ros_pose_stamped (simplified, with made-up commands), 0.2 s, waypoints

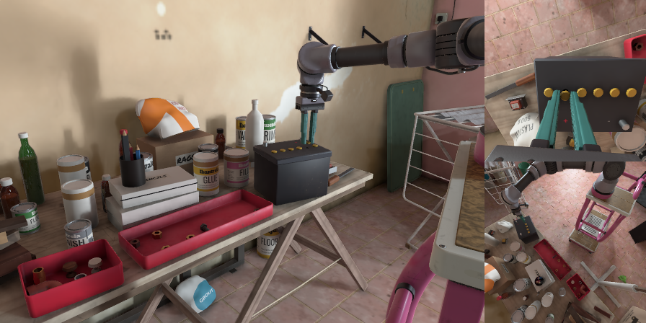R 746 -567 179, 0 0 -100, 61 79 0, 17. Camera 324 487 502, 50 -80 -34, -84 -54 0
pose: {position: {x: 0.7459, y: -0.5672, z: 0.1793}, orientation: {x: -0.325, y: -0.946, z: 0.000, w: 0.000}}
gripper: {position: 0.0165}

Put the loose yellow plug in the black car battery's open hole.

pose: {position: {x: 0.7458, y: -0.5679, z: 0.1765}, orientation: {x: -0.254, y: -0.967, z: 0.000, w: 0.001}}
gripper: {position: 0.0128}
